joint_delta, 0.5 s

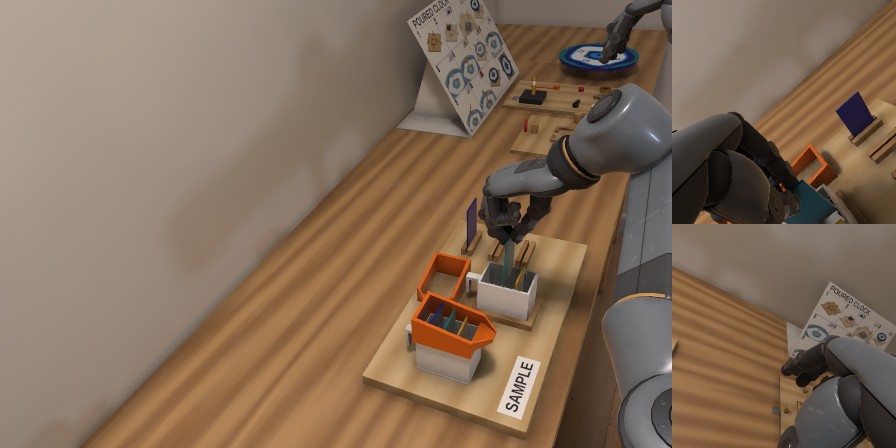R joints 75 58 -37 106 -114 100 -126, 531 -86 1090, 0 0 -100, 100 0 0, 96, tips 17 -13 122, 29 106 124, 6 107 125, -18 107 121. L joints 23 76 -25 142 40 -90 77, 504 250 956, 8 3 -100, -95 -29 -8, 0, tips 17 -40 123, 24 -55 125, 6 -53 125, -13 -42 57. Torso joints 572. Camera 102 802 1436, 69 -46 -56, -61 -79 -11

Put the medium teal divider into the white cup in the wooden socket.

L472493473492453528507500t501489496i500506498m500505497r500501500
